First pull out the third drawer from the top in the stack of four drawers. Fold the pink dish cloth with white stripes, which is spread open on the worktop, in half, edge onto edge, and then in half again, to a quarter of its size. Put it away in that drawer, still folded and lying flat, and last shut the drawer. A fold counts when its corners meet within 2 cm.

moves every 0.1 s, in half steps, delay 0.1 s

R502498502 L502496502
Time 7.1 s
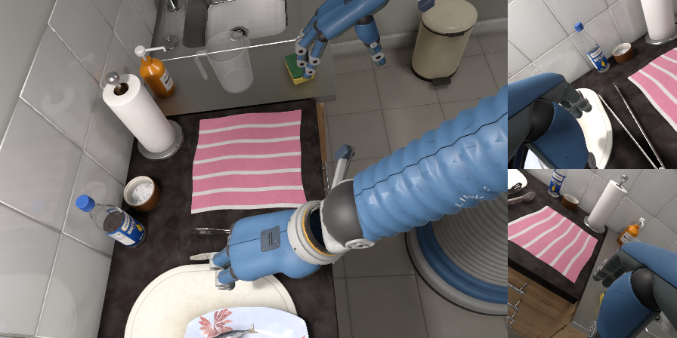C560 R520688421500600500400500500154t526483696i537667699m507668700r478668694e605525436 L474683297500600500600500500153t526517696i537333698m507332700r478331694e585539291

Li499500500m500503500
Li496500500m500531498r500517502
Li493500499m501569477r500566490
Li492500499m503584440r502592454
Li494500499m503558434r504575417
Li497500500m502523456r504532429
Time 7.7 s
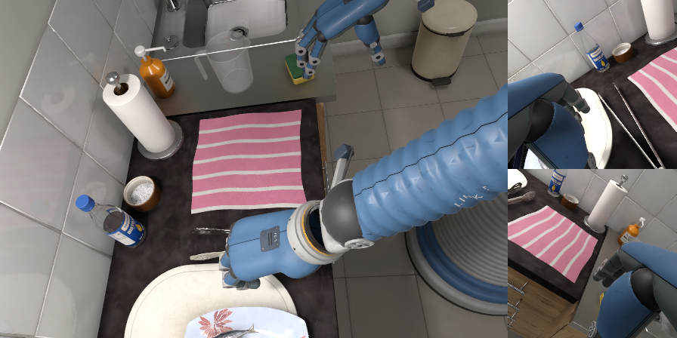C560 R520688421500600500400500500154t526483696i537667699m507668700r478668694e605526436 L474683297500600500600500500115t526517696i529333698m509419655r479420662e585539291

Lm501505483
Lm500501490r500500491
Lt500499500r500500498
L521494503504492497500t500491502i500508502
L549492505509482493500t500486502i500511502
